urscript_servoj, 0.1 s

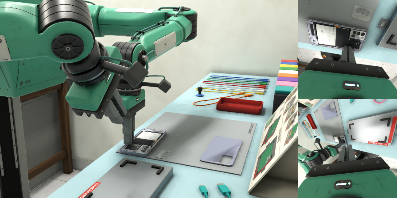R joints 87 71 -84 108 -57 70 -147, 534 -285 155, 1 65 -76, -2 -76 -65, 8. L joints 89 7 -100 103 87 -81 98, 455 -85 20, -1 0 -100, 4 -100 0, 2. Torso joints 542. Base. Camera 807 -786 337, -38 89 -26, 92 39 0
servoj([1.5227, 1.2364, -1.4648, 1.8764, -0.9911, 1.2203, -2.5705]) # right
rq_move(235) # right
servoj([1.5608, 0.1287, -1.7398, 1.7944, 1.5248, -1.4067, 1.7069]) # left
rq_move(250) # left
set_torso([0.542])
set_base([0.000, 0.000, 0.0000])

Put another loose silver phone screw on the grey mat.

servoj([1.5240, 1.2362, -1.4642, 1.8766, -0.9910, 1.2215, -2.5691]) # right
rq_move(255) # right
servoj([1.5837, 0.1366, -1.7422, 1.7920, 1.5492, -1.4015, 1.6923]) # left
rq_move(244) # left
set_base([0.000, 0.000, 0.0003])
